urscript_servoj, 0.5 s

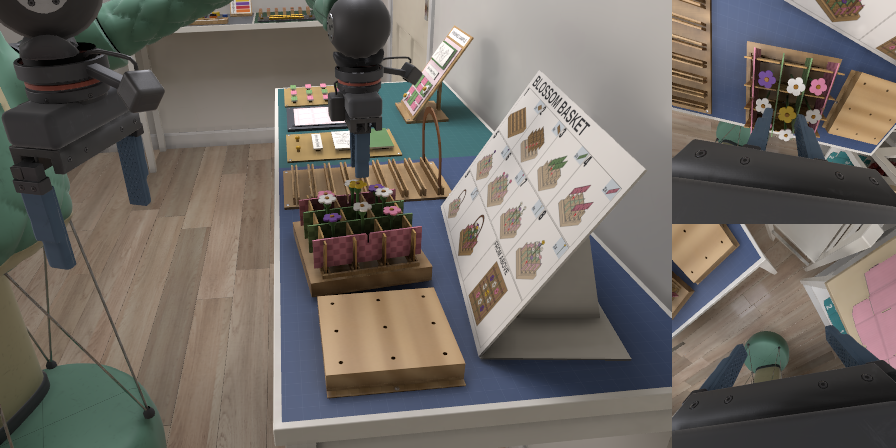R joints -21 131 29 114 126 -77 38, 645 -363 266, 0 0 -100, 0 -100 0, 110. L joints 118 28 -112 96 113 -80 84, 794 49 164, 0 0 -100, 39 -92 0, 32. Torso joints 486. Camera 984 -756 516, -24 84 -48, 96 26 -3
servoj([-0.3597, 2.2795, 0.5127, 1.9978, 2.1921, -1.3494, 0.6682]) # right
rq_move(0) # right
servoj([2.0538, 0.4884, -1.9624, 1.6709, 1.9793, -1.3898, 1.4661]) # left
rq_move(181) # left
set_torso([0.486])

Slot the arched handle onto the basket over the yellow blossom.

servoj([-0.3597, 2.2791, 0.5127, 1.9963, 2.1925, -1.3504, 0.6667]) # right
servoj([2.0579, 0.5875, -1.9369, 1.6481, 1.9623, -1.4639, 0.9947]) # left
rq_move(174) # left
